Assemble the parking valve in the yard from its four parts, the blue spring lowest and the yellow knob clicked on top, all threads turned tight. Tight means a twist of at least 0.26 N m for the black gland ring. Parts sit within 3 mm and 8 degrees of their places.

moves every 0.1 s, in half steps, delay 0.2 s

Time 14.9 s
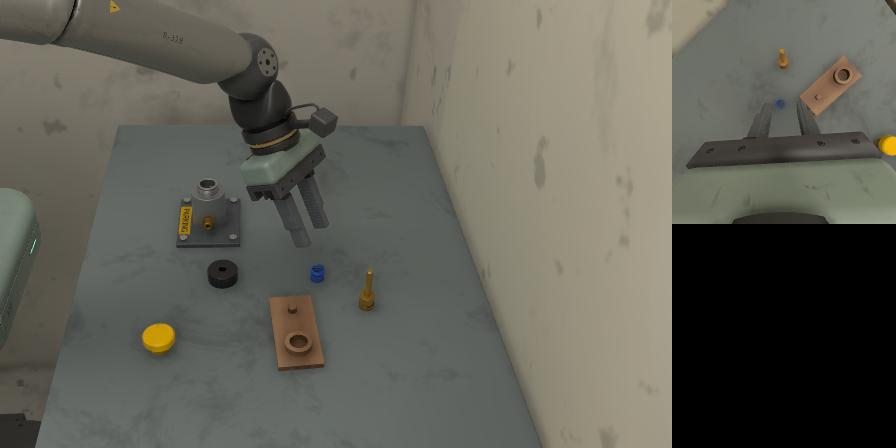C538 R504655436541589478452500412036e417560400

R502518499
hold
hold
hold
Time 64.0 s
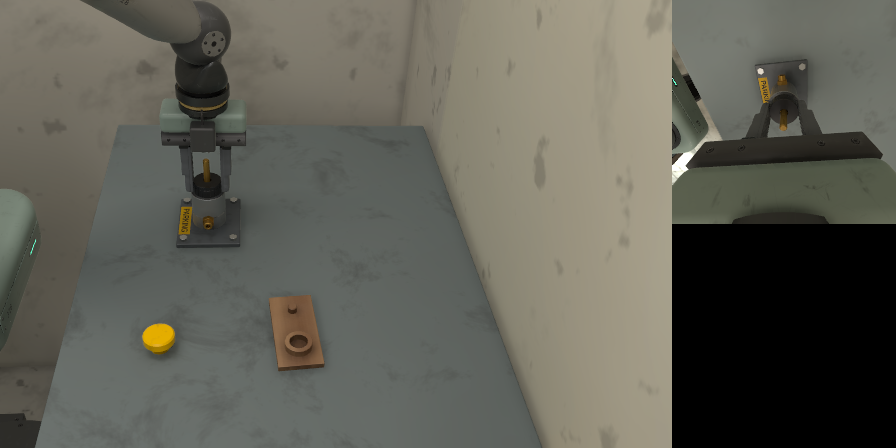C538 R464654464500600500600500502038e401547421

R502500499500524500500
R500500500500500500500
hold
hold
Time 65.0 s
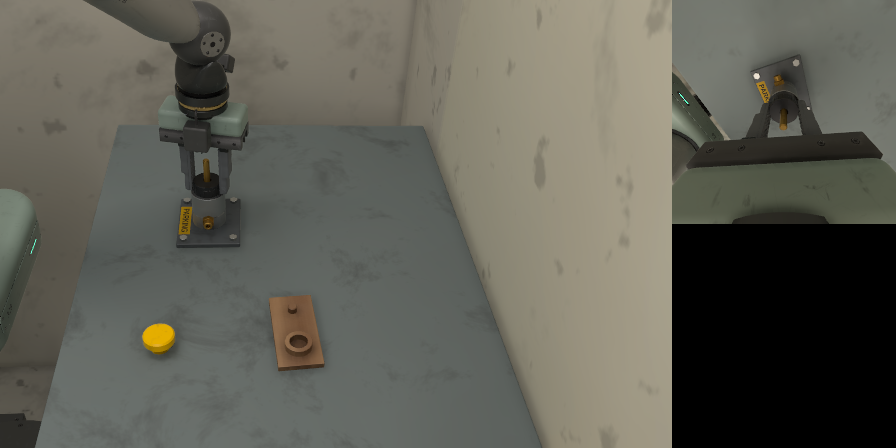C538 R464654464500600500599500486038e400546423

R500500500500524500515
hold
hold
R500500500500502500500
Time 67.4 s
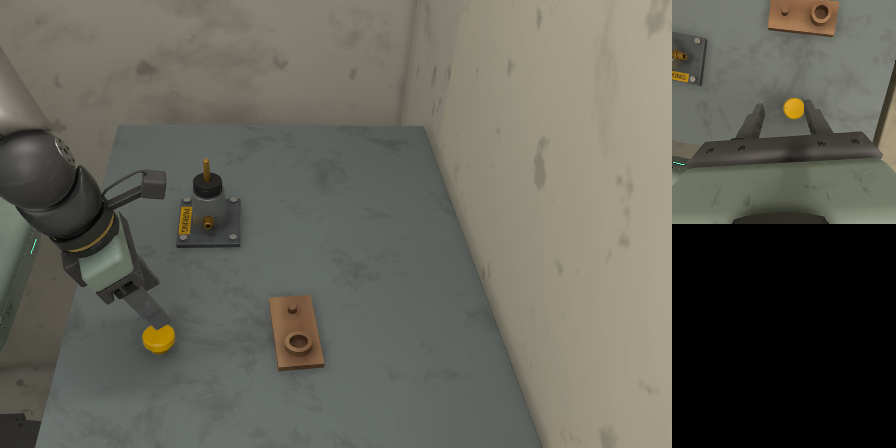C538 R457658404542589516534500406057e381542434

R499504494500502500500
hold
hold
R504510503500500500494
R509522504
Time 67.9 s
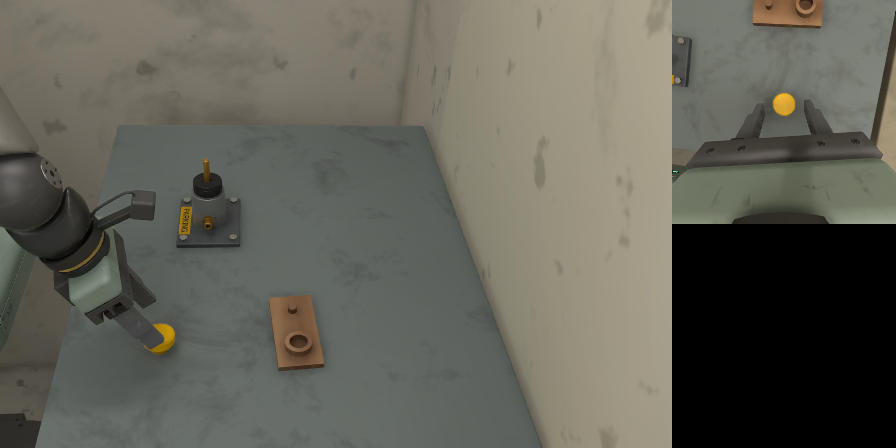C538 R457659402543589515532500405057e380542430

R511528504
R509530504
R504526503
R500518500
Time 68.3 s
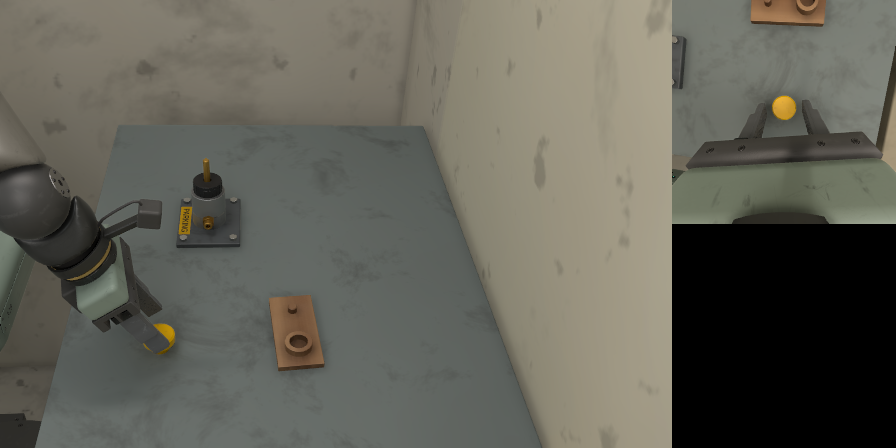C538 R458664403543589515532501405051e381543419

R500510500
hold
hold
R500500500499500498460
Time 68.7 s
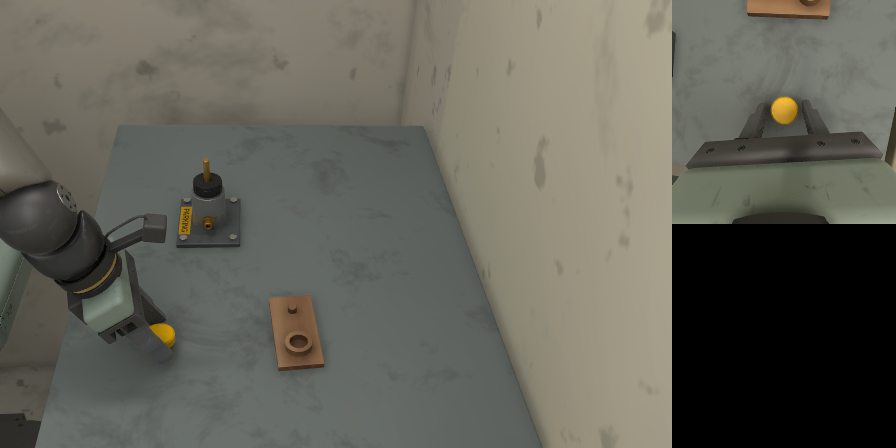C538 R459668403543589515532501405051e381544414

R500500500500500500460
R500500500500500500461
hold
hold
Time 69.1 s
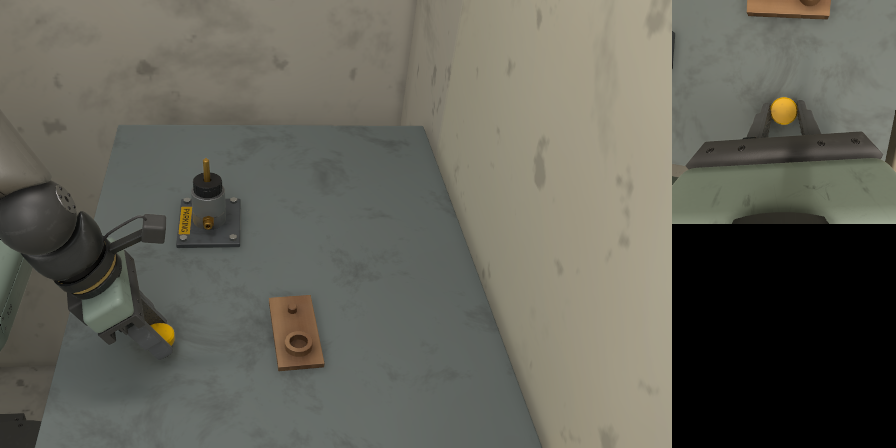C538 R459668403543589515532500405036e381544414

hold
R499480503500498500500
R500456509500494500500
R502436526500490500500
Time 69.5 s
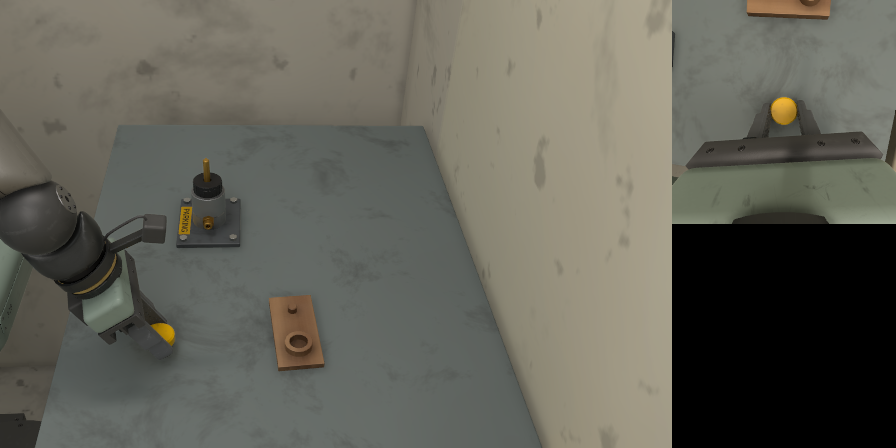C538 R459666403544589515532500405036e381543417

R506426542500486500500e505494643
R509426563500482500500
R510432578500480500500
R511442588500480500500e484520609
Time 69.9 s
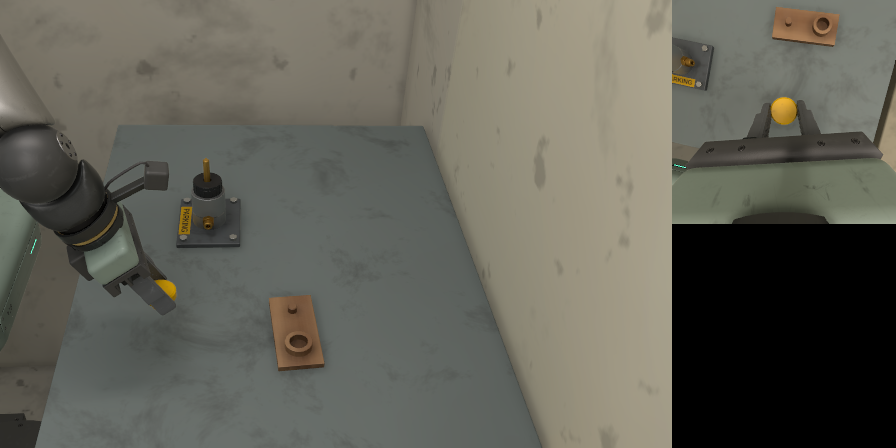C538 R460650412542589519542500409036e381542447

R512452595502478499500e474520582
R510462596503478501500e473520565
R512468599503480501500e472520555
R512474604502480499500e471518544
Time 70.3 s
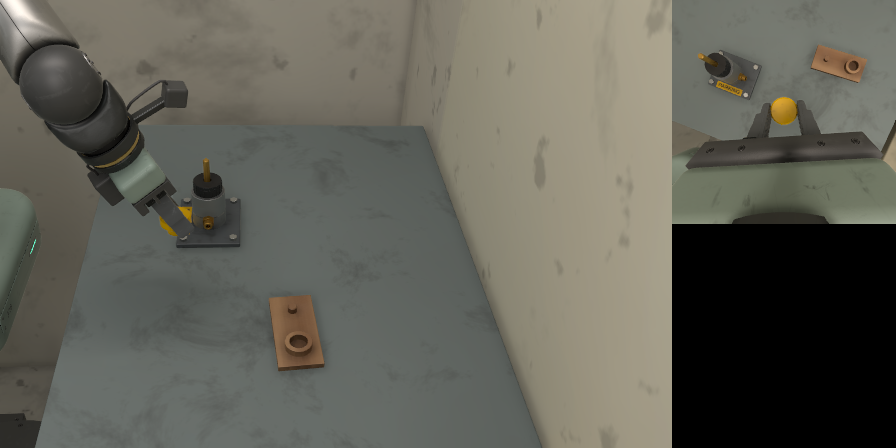C538 R462639433538589525556500417036e376547469

R511480602502480499500e472514534
R513490597500482500500e477512525
R510500587500484500500e483508515
R507508563502490499500
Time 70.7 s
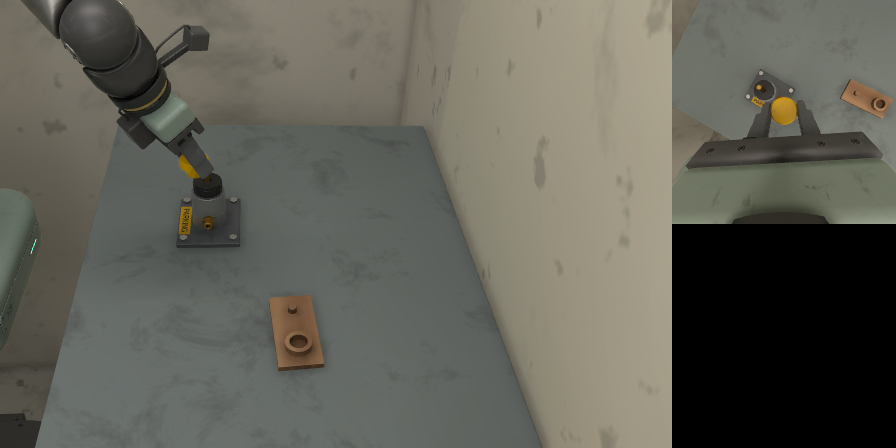C538 R464635455534589531567500426036e370551477

R505514536502494499500
R503510514
hold
hold
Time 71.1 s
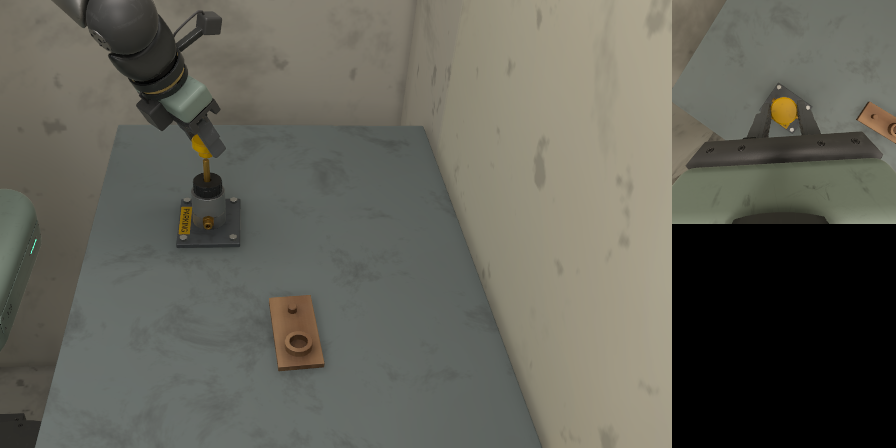C538 R465637465532589533572500430036e369551478

hold
hold
R499508498
R497516499
R497518499
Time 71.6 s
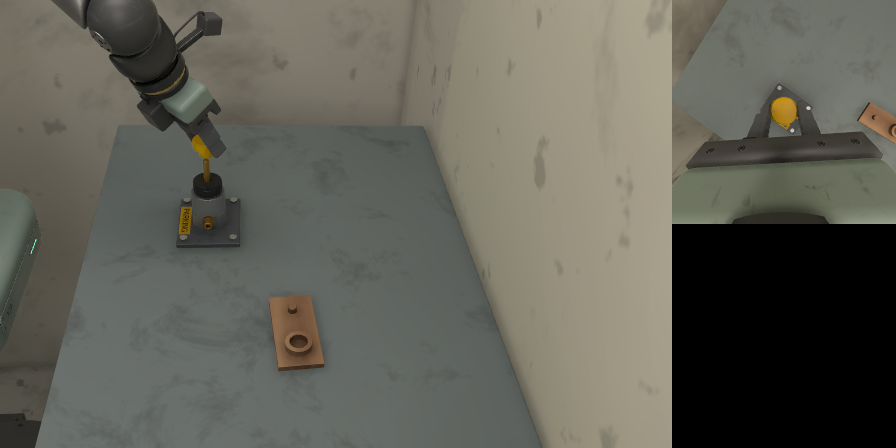C538 R465638465532589533571500430036e369551478

R500516500
R502516499
R500518500
R500518500
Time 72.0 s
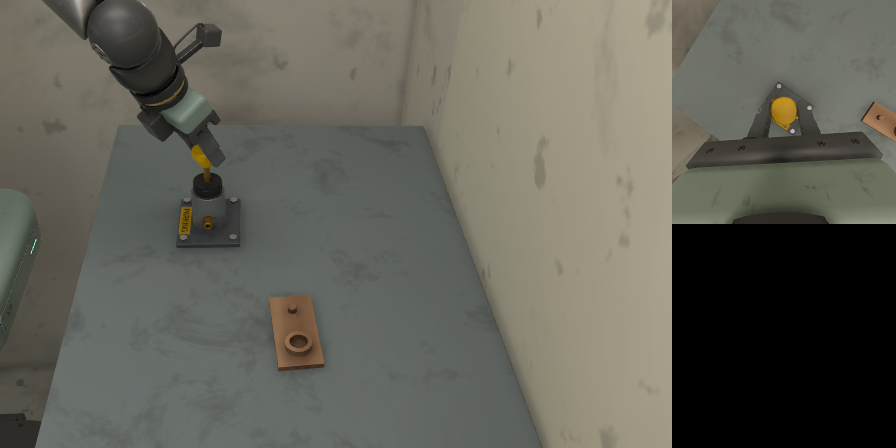C538 R465641465532589533571500430036e371551477

R500524500
R500530500
R498536501e512494485
R498536501
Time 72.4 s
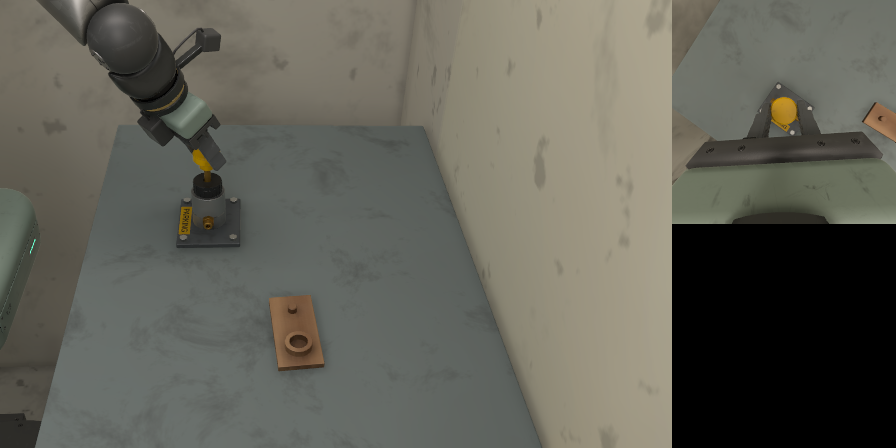C538 R465642465533588534571500430036e372550475

hold
hold
R498522501
R498512501
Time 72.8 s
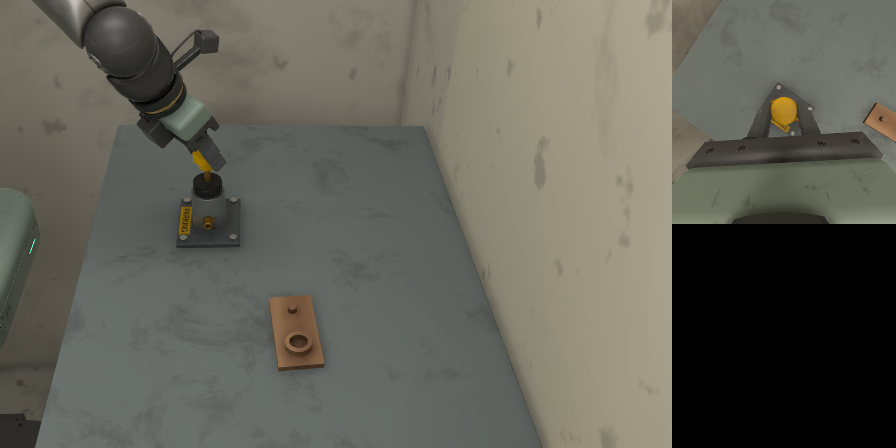C538 R465642465534587535571500430036e371549474

R498500501
R497490499
hold
R499494498
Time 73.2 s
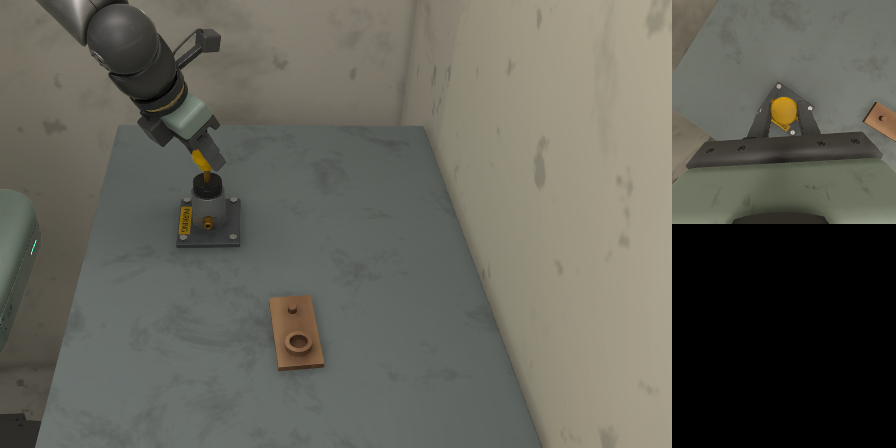C538 R465642465532589533571500430036e370551476

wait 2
R500498500
R500502500
R500506500
R499508498500500500520
hold
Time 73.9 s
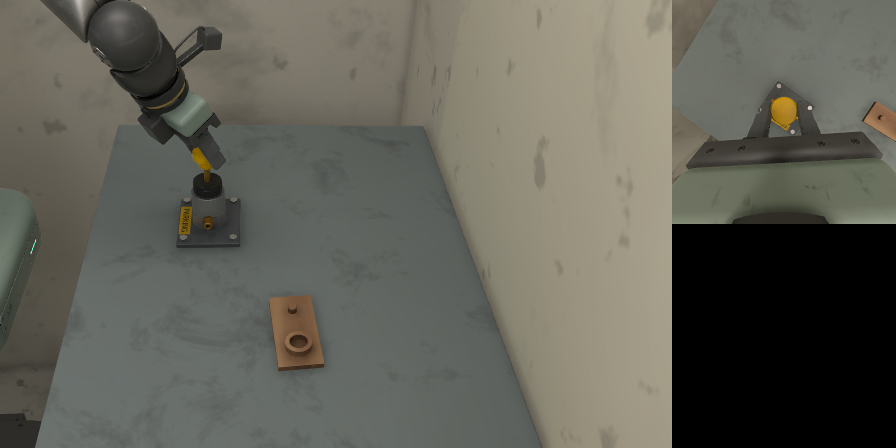C538 R465642465532589533571500430036e371550476

R500504500
hold
R500498500500500500504
R496486497
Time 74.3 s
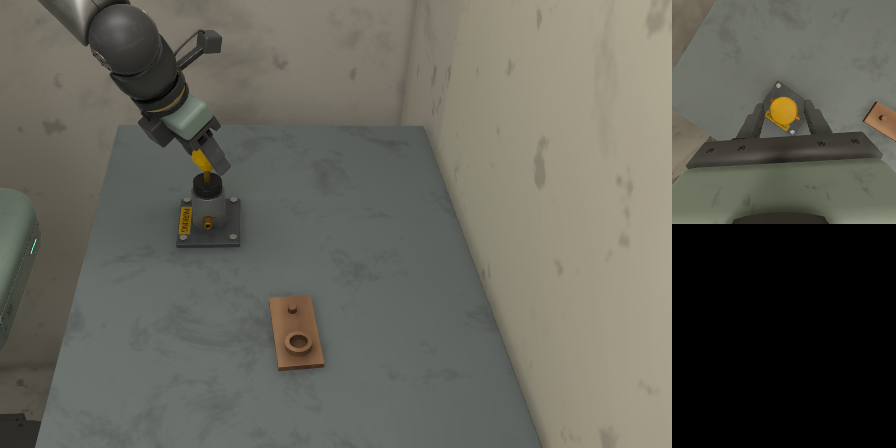C538 R465643465532589533571500430056e371550476

R492472493
R484458486
R477450476e475518531
R472450472e482524540
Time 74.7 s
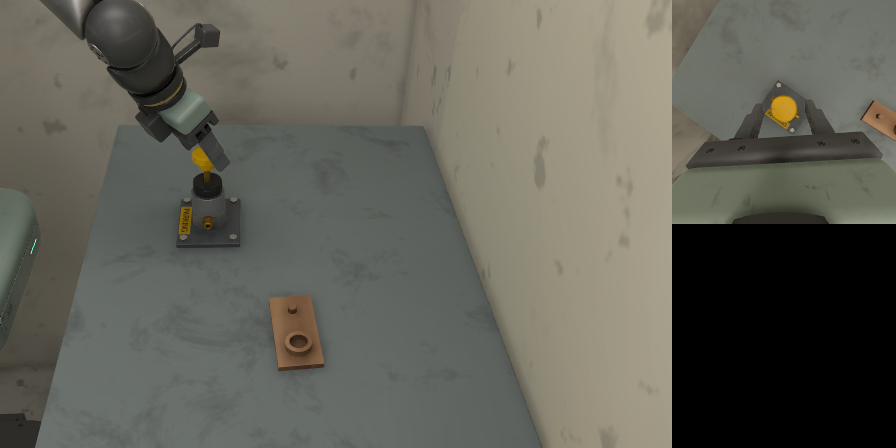C538 R464638464532589533571500430060e368552479

R473454473
R481464480
R489474488
R496488496
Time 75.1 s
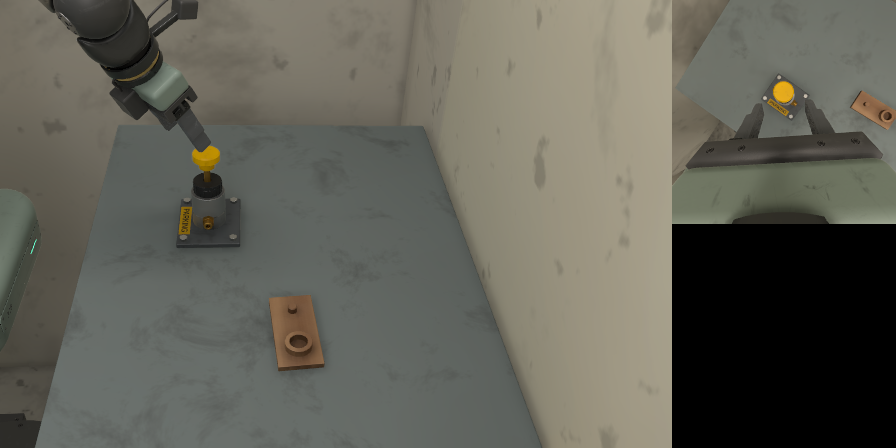C538 R458627458533589533571500430060e364556485

hold
R500500500
hold
hold
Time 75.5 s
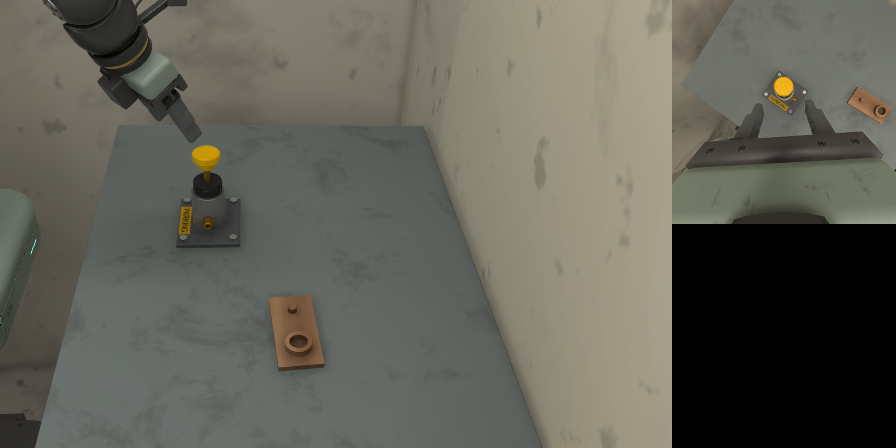C538 R457625457532589533571500430060e364556485

hold
hold
hold
hold
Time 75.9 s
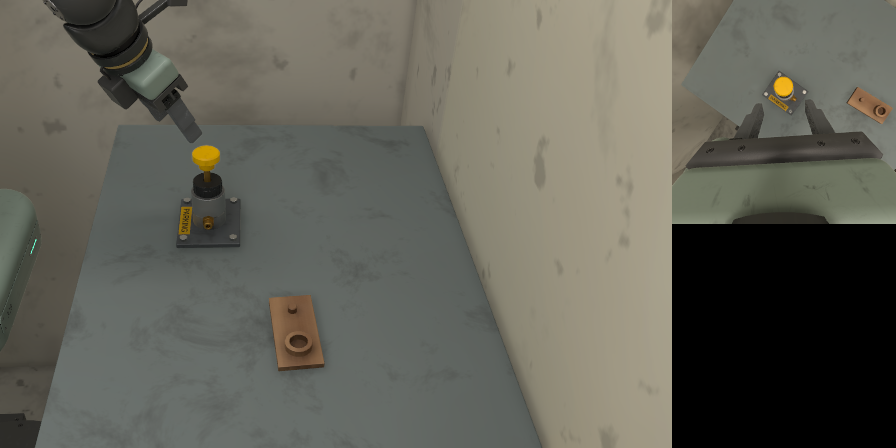C538 R457625457532589533571500430060e364556485

hold
hold
hold
hold
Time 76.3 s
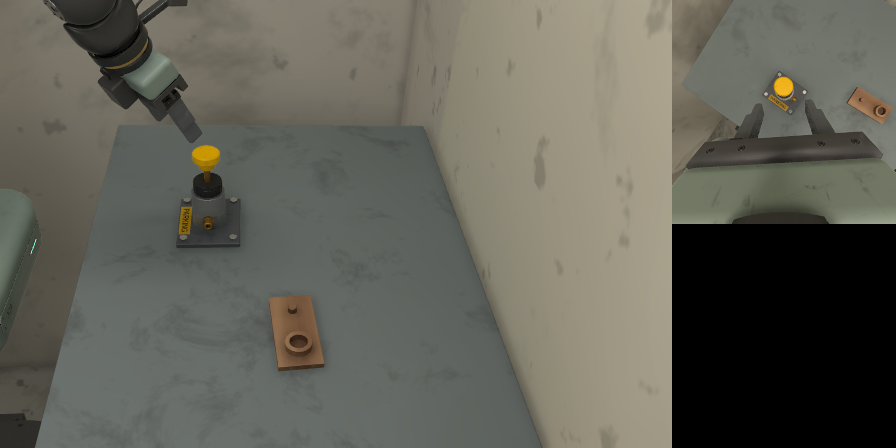C538 R457625457532589533571500430060e364556485

done
